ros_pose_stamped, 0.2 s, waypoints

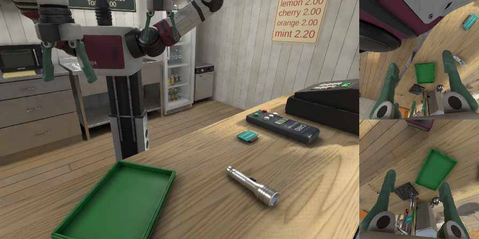R 502 94 1226, 0 0 -100, 0 100 0, 100. L 180 267 1306, 0 0 -100, 0 100 0, 100. Camera 975 417 1342, -90 -9 -42, -10 99 0
right_pose: {position: {x: 0.5021, y: 0.0937, z: 1.2261}, orientation: {x: 0.001, y: 1.000, z: 0.000, w: 0.001}}
right_gripper: {position: 0.1000}
left_pose: {position: {x: 0.1800, y: 0.2675, z: 1.3062}, orientation: {x: 0.000, y: -1.000, z: 0.000, w: 0.000}}
left_gripper: {position: 0.1000}

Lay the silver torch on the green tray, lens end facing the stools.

idle: true
